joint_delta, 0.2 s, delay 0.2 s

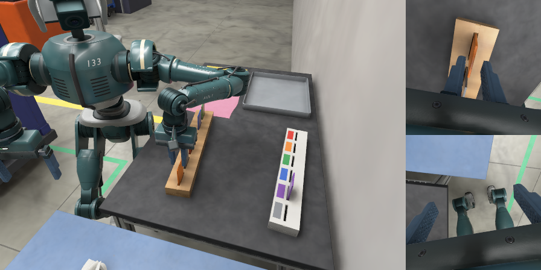R joints 105 16 -90 83 -76 96 -113, 475 -30 201, 0 0 -100, 0 -100 0, 110. L joints 71 75 -62 123 91 -101 32, 362 322 118, 0 0 -100, -26 -97 -1, 24. Torso joints 317. Base. Camera 918 364 654, -78 5 -62, 6 100 0

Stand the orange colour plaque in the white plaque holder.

L453508476503455554492490
